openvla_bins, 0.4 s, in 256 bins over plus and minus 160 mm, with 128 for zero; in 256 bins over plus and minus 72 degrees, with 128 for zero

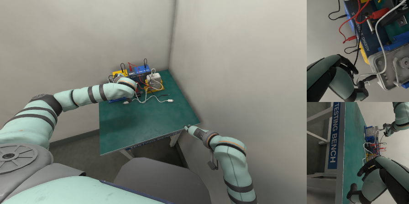R 192 138 532, 26 13 96, -82 -49 29, 12, tips 15 22 91, 15 57 92, 5 36 62. L -227 -114 610, -83 9 55, -25 82 -52, 11, tips 14 -24 90, 14 -57 92, 5 -36 62. Base. Head 14 49. Camera 1379, -2 -58 -81

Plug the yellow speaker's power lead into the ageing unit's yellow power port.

128 128 128 128 128 128 37 128 128 128 128 128 128 128 128 128 138 125 119 128 128 128 39 128 128 128 128 129 128 128 128 128 128 128 128 128 128
